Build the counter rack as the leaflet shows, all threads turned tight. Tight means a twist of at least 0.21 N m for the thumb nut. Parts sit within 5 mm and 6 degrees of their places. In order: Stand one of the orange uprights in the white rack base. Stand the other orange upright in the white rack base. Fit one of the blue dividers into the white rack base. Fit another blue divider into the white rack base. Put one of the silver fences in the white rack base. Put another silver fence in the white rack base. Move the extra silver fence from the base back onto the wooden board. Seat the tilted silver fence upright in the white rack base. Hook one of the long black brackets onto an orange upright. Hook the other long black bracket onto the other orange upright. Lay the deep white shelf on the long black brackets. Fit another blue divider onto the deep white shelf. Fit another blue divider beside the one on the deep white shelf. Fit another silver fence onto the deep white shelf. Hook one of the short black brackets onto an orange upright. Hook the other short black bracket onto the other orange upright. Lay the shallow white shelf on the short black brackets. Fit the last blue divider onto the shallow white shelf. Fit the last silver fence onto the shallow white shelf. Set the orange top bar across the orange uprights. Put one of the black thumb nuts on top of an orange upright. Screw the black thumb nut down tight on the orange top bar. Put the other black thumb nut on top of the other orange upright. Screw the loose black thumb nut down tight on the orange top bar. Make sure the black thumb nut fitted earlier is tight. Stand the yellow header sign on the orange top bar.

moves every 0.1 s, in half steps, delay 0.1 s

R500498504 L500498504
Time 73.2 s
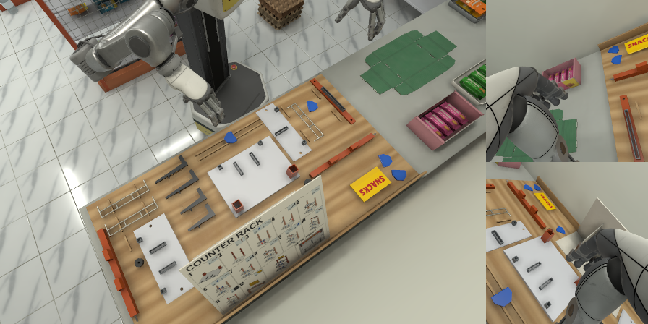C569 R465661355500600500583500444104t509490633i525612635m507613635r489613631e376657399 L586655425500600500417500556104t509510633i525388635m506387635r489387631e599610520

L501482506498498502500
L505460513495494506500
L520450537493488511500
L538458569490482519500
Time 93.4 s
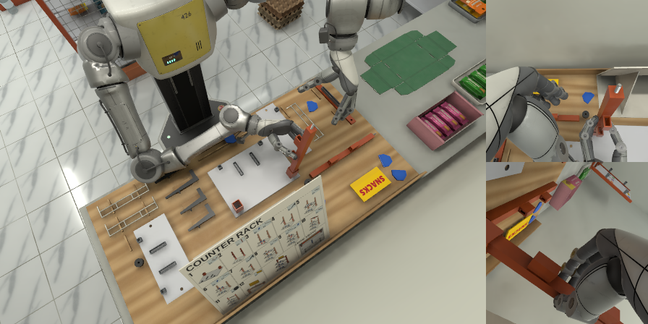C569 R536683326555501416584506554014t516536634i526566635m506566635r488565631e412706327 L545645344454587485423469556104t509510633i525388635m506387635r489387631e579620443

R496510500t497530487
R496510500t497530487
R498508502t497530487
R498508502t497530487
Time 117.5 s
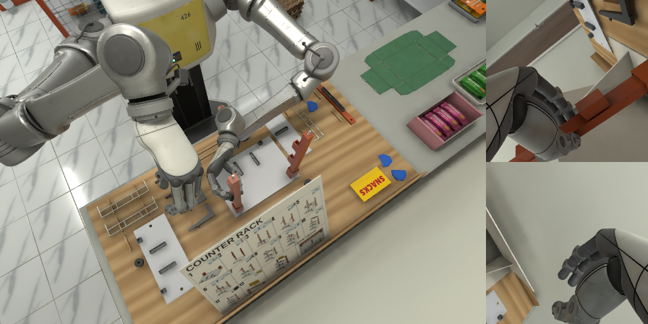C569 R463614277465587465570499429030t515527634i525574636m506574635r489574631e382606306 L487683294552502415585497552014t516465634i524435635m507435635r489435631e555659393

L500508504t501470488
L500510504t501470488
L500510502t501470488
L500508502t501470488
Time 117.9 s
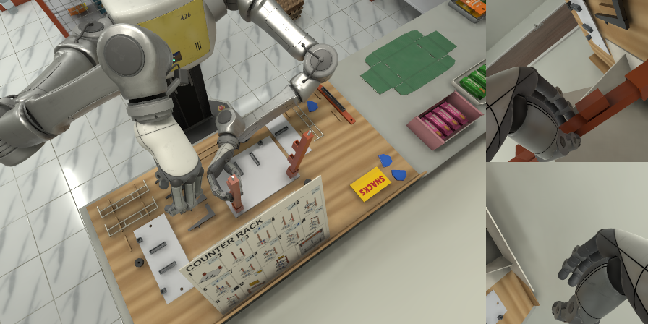C569 R463614277465587465570499429030t515527634i525574636m506574635r489574631e382606306 L487685294552502415585497552014t516465634i524435635m507435635r489435631e555660393

L500508502t501470488
L500508504t501470488
L500506504t501470488
Lt501470488
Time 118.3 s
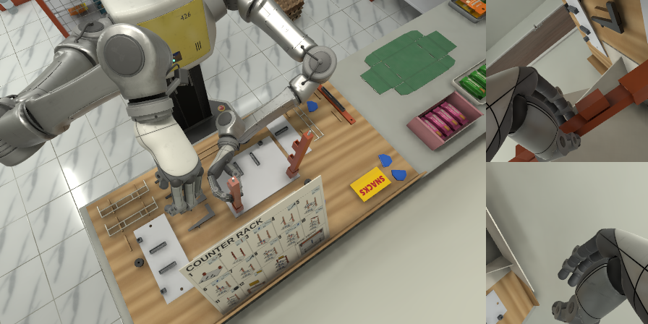C569 R463614277465587465570499429030t515527634i525574636m506574635r489574631e382606306 L487688294552502415585497552014t516465634i524435635m507435635r489435631e554662393

Lt501470488
Lt501470488
Lt500473490i498517493m499508497
Lt500487496i499508497m499503499r500502499
Lt500500499i500499500m501500500r500499500
L502498502t500501500m501499500
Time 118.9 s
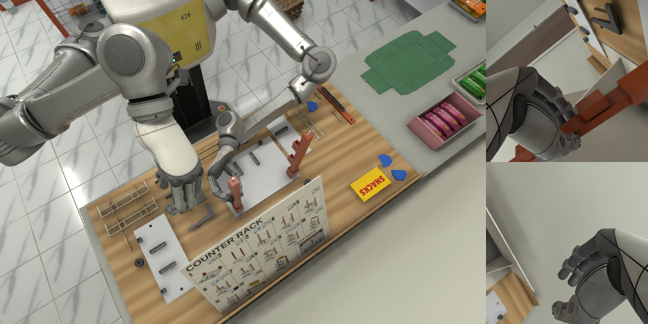C569 R463614277465587465570499429030t515527634i525574636m506574635r489574631e382606306 L487689295552502415585497552015t516466634i524435635m507435635r489435631e554663393

Li500499500r500499500
Lm500499500r500499500
Lt500501500i500498500m500498500r500498500
Lt499505500i500494500m499493500r500494500
Lt499506500i500492500r500493500
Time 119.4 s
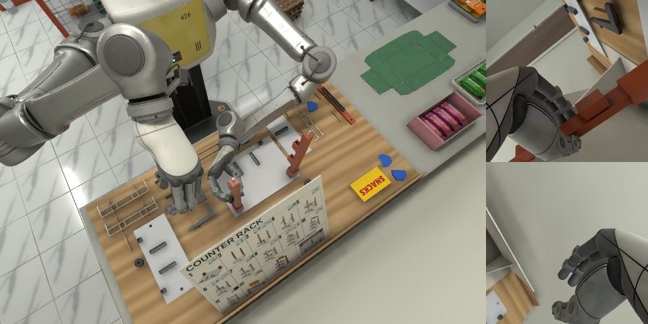C569 R463614277465587465570499429030t515527634i525574636m506574635r489574631e382606306 L487689294552502415585497552019t516468634i524433635m508433636r489433631e554663393

Lt499504500i500495500r500494500
Lt500501500
Li501501500
hold
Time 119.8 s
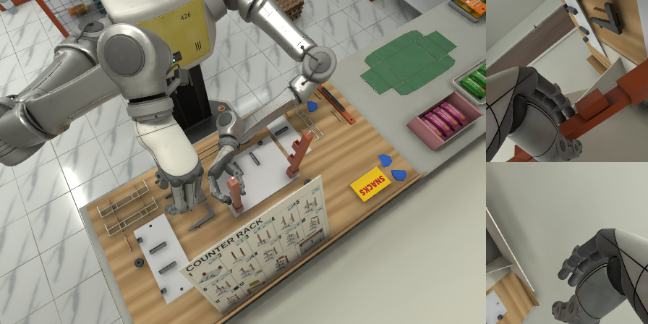C569 R463614277465587465570499429030t515527634i525574636m506574635r489574631e382606306 L487689294552502415585497552031t515473634i524426635m507426636r489426632e554663393

hold
L488498521
L475494541e496502498
L468480555e498494496
L468464555e500488496
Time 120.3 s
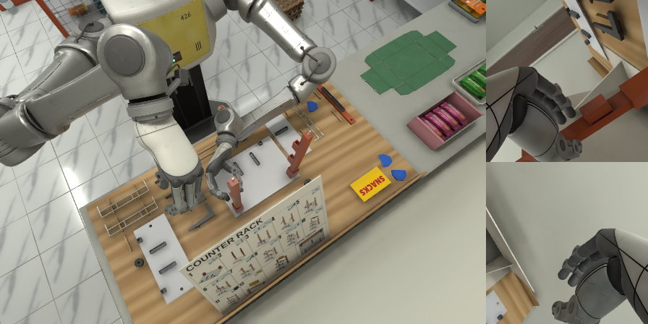C569 R463614277465587465570499429030t515527634i525574636m506574635r489574631e382606306 L486689297552502415586497552030t515473634i525427635m507426636r489426632e554663393

L477452542e499480494
L487448527
L494468513
L497488506
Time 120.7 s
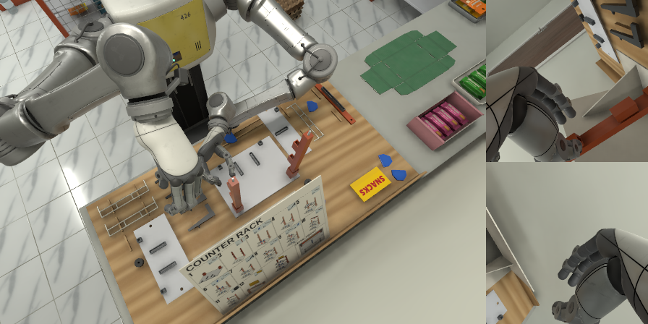C569 R463614277465587465570499429030t515527634i525574636m506574635r489574631e382606306 L480681307552502414586497552030t515473634i525427635m507426636r489426632e554659392

hold
L500498502500500500500
hold
Li500499500
Lt499504501i499494502m500504497r500501499
Lt497515502i497482503m499518485r499513492
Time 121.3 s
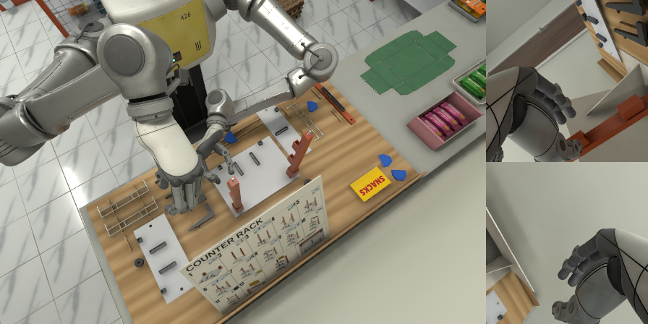C569 R463614277465587465570499429030t515527634i525574636m506574635r489574631e382606306 L479679307552502415586497552030t515473634i525427635m507426636r489426632e554658392

Lt495527501i495474501m499527464r499528474
Lt495531498i495470497m500519458r500530452
Lt497523497i494479496m501508463r500517455
Lm501502483r500502470
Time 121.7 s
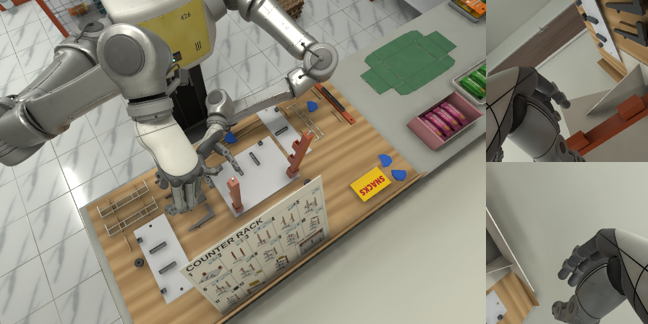C569 R463614277465587465570499429030t515527634i525574636m506574635r489574631e382606306 L480679307552502415586497552056t511498636i521400637m506452601r488454604e554658392

Lm501502493r501498488
Li499499500m500500496r501499494
Lm500499497
hold
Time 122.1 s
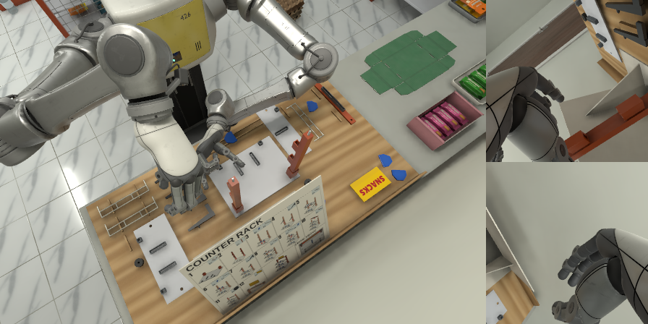C569 R463614277465587465570499429030t515527634i525574636m506574635r489574631e382606306 L480679307552502415586497552073t509510633i516388634m507454582r489456573e554658392

hold
hold
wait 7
L487496527500498502500t501495501i500507501
L478494554498496504500t501491501i500510501
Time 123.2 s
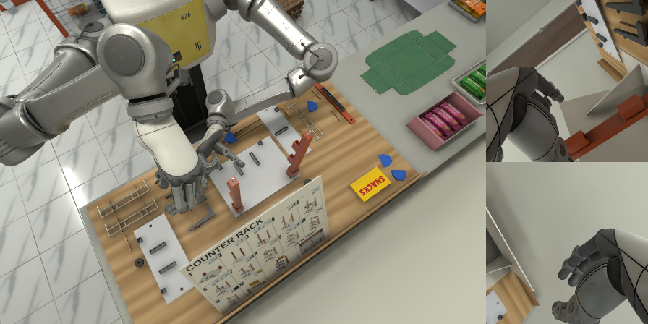C569 R463614277465587465570499429030t515527634i525574636m506574635r489574631e382606306 L479679308552502415585497552073t509510633i516388634m507453580r489457571e554658392

L495490566495490509500t502489501i500512501e497528506
L523488565492482515500t502489500i500511500e506532517
L549484562492474521500t502490499i500511497e515536528
L566482558489472525500t502491496i500511493e522538539
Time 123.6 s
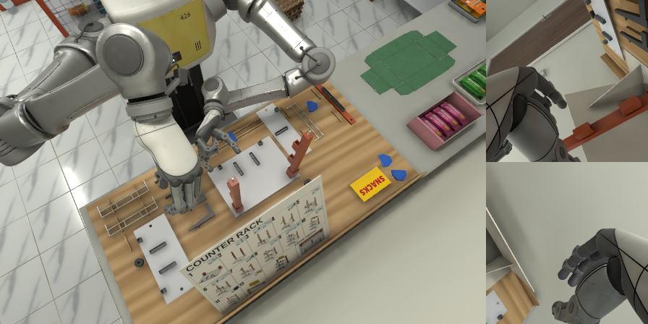C569 R463614277466587465570499429030t515527634i525574636m506574635r489574631e382606306 L479677319557503418582504557054t511498634i516402636m507453580r489457571e554664393

L576478553489470527500t502491492i500510490e527534545
L583480548489470527500t503490490e529530550
L584480544487468525500t501496495i500503495e529522546
L586478542487468525500t501497496i500502498
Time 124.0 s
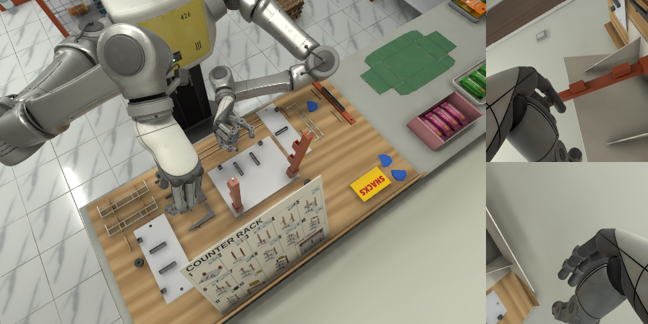C569 R463614277465587465570499429030t515527634i525574636m506574635r489574631e382606306 L497673332573512432564525573033t514483625i516416625m507453580r489457571e559670402

L586478538489470525500t501498498
L588480536489470525500
L591478533487470525500t499500502i500502499e517538560
L591478529487470525500t500495502i501507498m500500498r500500498e507560565
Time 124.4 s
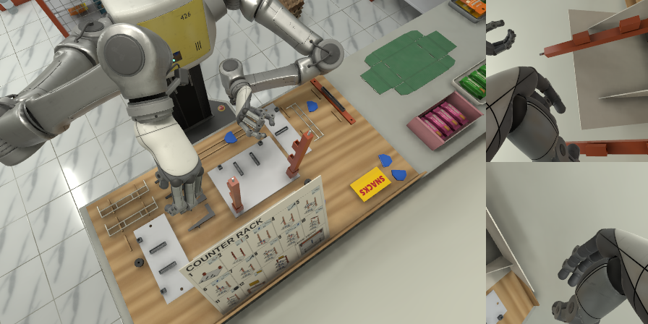C569 R463614277465587465570499429030t515527634i525574636m506574635r489574631e382606306 L514670339581521446544539581030t514482623i516418624m507453580r489457571e565674413

L594480523489468525500t500499499i500501500m500499500r500501500e508546557
L594478519489468525500t500497499i500502500m500500499r500500499e513516544
L595478515487470525500t500501498i499496501m500500501r500500501e518498540
L595480511487470525500t500501499e518494536
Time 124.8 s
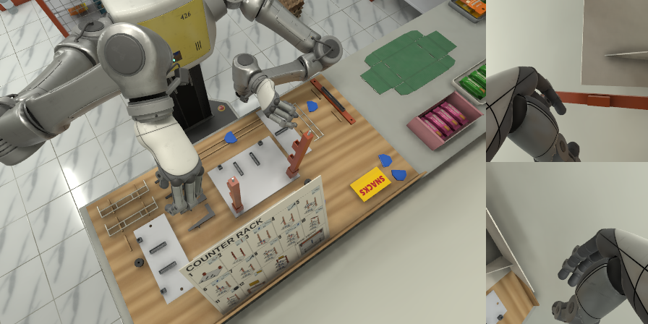C569 R464614277465587465570499429030t515527634i525574636m506574635r489574631e382606306 L536666344586535464514553584026t515479623i517421623m507453580r489457570e568682425

L598480507487470525500e515492530
L598478503489470525500i500499500e513492524
L599478497489470525500e510492517
L599480493487470525500e507490509
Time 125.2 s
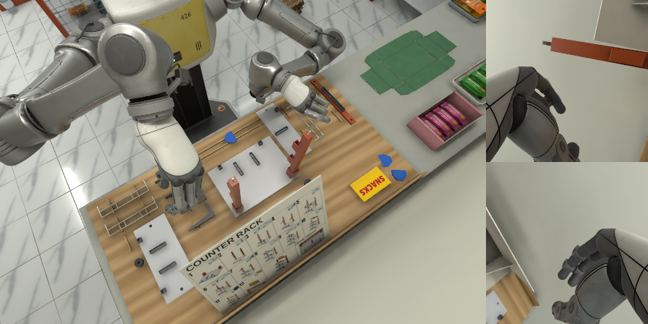C569 R464614277465587465570499429030t515527634i525574636m506574635r489574631e382606306 L557662346584549479486559579029t515480622i516418624m507453580r489457571e571681431

L598480491487472525500
L598480489489472525500
L598478487489472525500
L598480487487470525500
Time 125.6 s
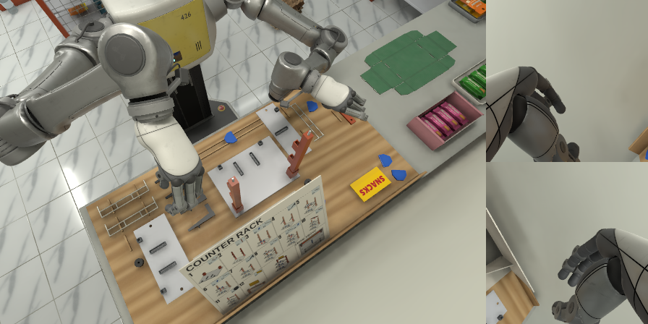C569 R464614277465587464570499429030t515527634i525574636m506574635r489574631e382606306 L577660344577564492459559569029t515480622i516418624m507453580r489457571e572679432

L600482487487470525500e500482480
L600484485489472525500
L600488487489472525500
L600498487487472525500
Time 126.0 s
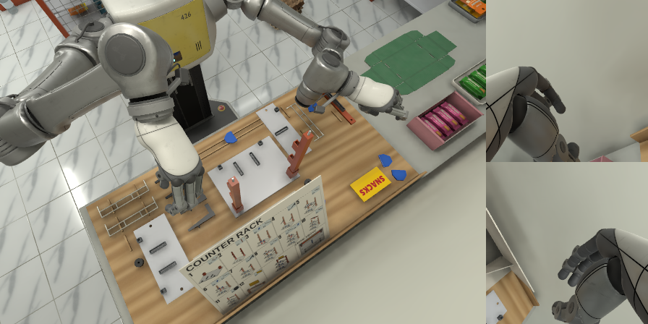C569 R464614277465587464570499429030t515527634i525574636m506574635r489574631e382606306 L598657341564577501435554553029t515480622i516418624m507453580r489457571e572675428

L598510487487472523500
L592528488487472523500
L582548491487470525500e488494468
L569564494489470525500
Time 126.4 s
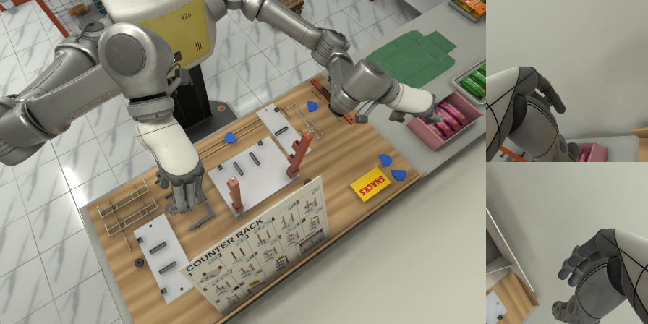C569 R464614277465587464570499429030t515527634i525574636m506574635r489574631e382606306 L617662338548588506416543534029t515480622i516418624m507453580r489457571e570673421

L551576496487472525500
L536586498487472523500
L522594499489472523500
L514594500489472525500
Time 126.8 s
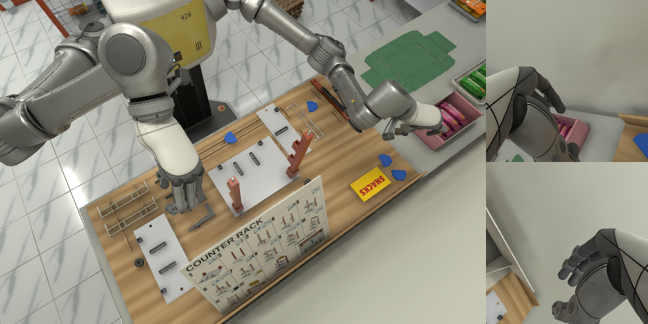C569 R464614277465587464570499429030t515527634i525574636m506574635r489574631e382606306 L626680337529595507405528512029t515480622i516418623m507453580r489457571e566675415

L506594501489472525500
L504592504489472525500e479514475
L502586504490474521500e480510478
L502576504490478519500
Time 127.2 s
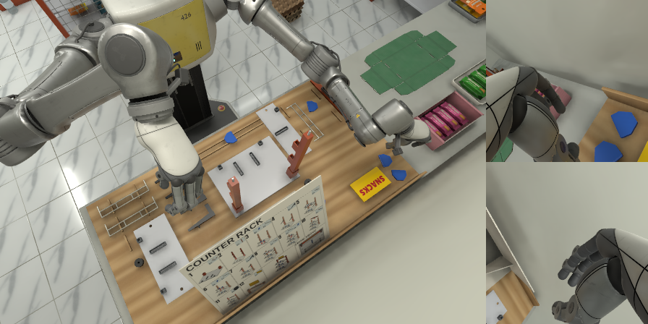C569 R464614277465587465570499429030t515527634i525574636m506574635r489574631e382606306 L627700337509600504401509490029t515480622i516418624m507453580r489457571e561679410

L500566502492484513500
L500558502497490508500
L500542502
L498528502
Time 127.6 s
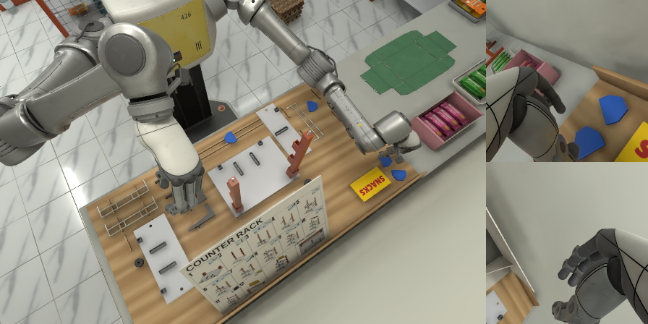C569 R464614277465587465570499429030t515527634i525574636m506574635r489574631e382606306 L628714337500600501402500479029t515480622i516418623m507453580r489457571e558681407

L498514504498500500500
hold
hold
hold
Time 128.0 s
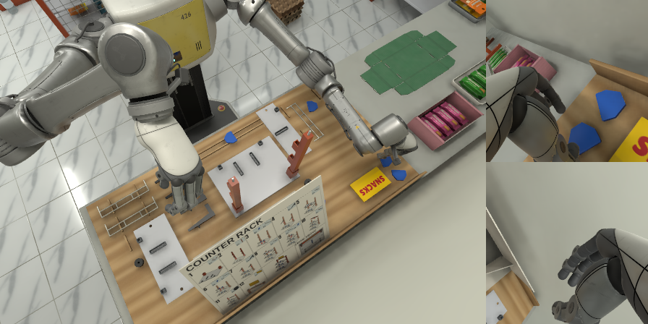C569 R464614277465587465570499429030t515527634i525574636m506574635r489574631e382606306 L627717337500600500402500479029t515480622i516418623m507453580r489457571e557683408

hold
hold
hold
L496496502
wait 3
Rt500499501i499502501
Rt498491502i498511502m499492496r499494498
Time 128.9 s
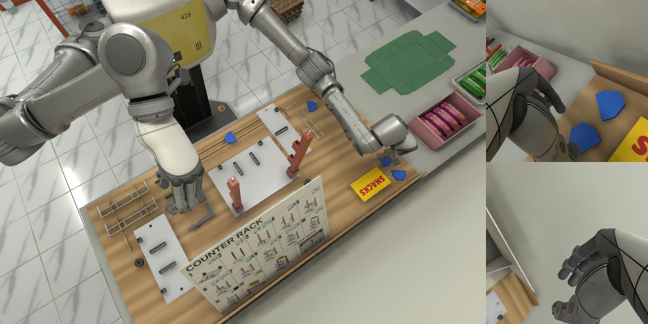C569 R464614277465587465570499429030t515527634i525574636m506574635r489574631e382606306 L627717337500600500402500479029t515480622i516418624m507453580r489457571e557683408

Rt496478502i496524502m499477476r499477484
Rt495473500i495531499m500475458r500471465
Rt495472497i494526496m501486456r501476450
Ri498514497m500496472r501490462 L498498502
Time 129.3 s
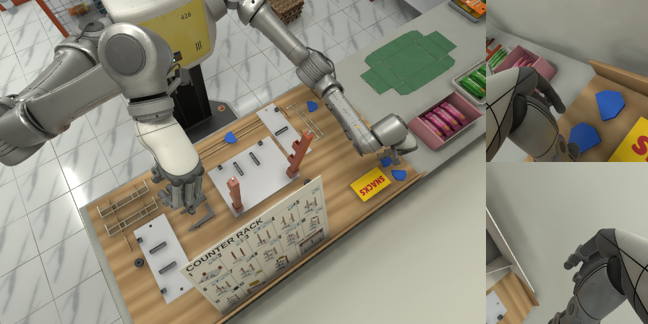C569 R464614277465587465570499429056t511503636i521603637m505548601r488547604e382606306 L627717337500600500402500479029t515480622i516418624m507453580r489457571e557683408

Ri497506498m501498490r501499480
Rm500499495r500500493
Rr500501495
hold
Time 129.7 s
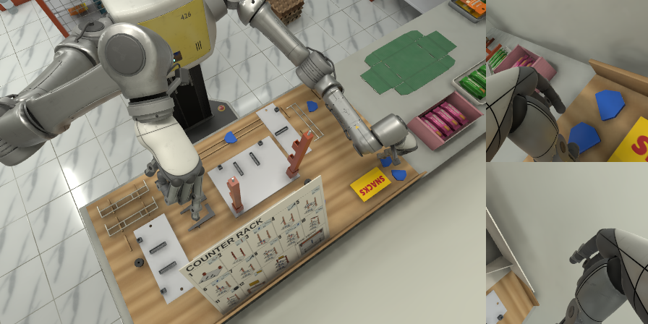C569 R464614277465587465570499429073t509490633i517613634m506547582r489542574e382606306 L627717337500600500402500479029t515480622i516418624m507453580r489457571e557683408

Rr500501498 L498506500
L498520500
L498530500500502502500
L498534500
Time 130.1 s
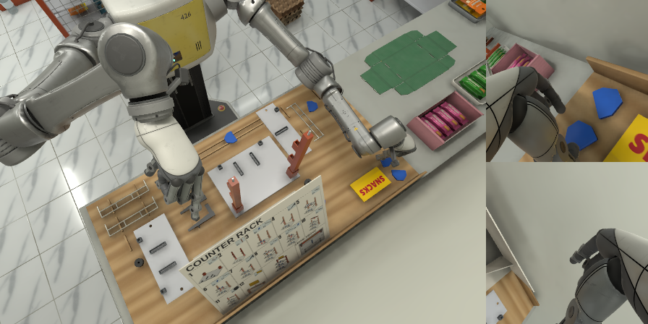C569 R464614277465587465570499429074t509490633i517613634m506547581r489543571e382606306 L627719337500600500402500479029t515480622i516418624m507453580r489457571e557684407

L498530500
L498522502
L498512502
hold
